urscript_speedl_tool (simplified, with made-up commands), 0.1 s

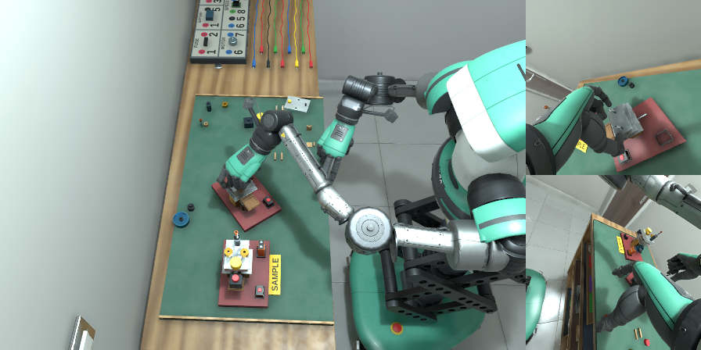R 195 1031 739, 2 100 0, -52 1 -85, 96, tips 15 -12 123, 23 101 126, 6 106 125, -10 40 66, -21 39 60. L -67 1030 694, -1 100 4, 83 -1 55, 38, tips 15 -10 114, 15 -83 115, 6 -43 74, -10 -41 66, -22 -39 60. Base. Camera 1157, 0 82 57, 100 0 0

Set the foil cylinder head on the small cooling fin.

right: speedl(in_tool([-0.067, -0.065, 0.013, 0.00, 0.00, 0.09]), a=5)
right: rq_move(6)
right: set_thumb([-0.001, 0.092, 0.021])
right: set_index([0.006, -0.041, 0.021])
right: set_middle([-0.001, -0.032, 0.000])
right: set_ring([0.000, 0.000, 0.000])
right: set_little([0.000, 0.000, 0.000])
left: speedl(in_tool([-0.008, 0.002, -0.086, 0.00, 0.00, 0.00]), a=5)
left: rq_move(154)
left: set_thumb([0.000, 0.000, 0.000])
left: set_index([0.000, 0.000, 0.000])
left: set_middle([0.000, 0.000, 0.000])
left: set_ring([0.000, 0.000, 0.000])
left: set_little([0.000, 0.000, 0.000])
set_base([0.000, 0.000, 0.00])
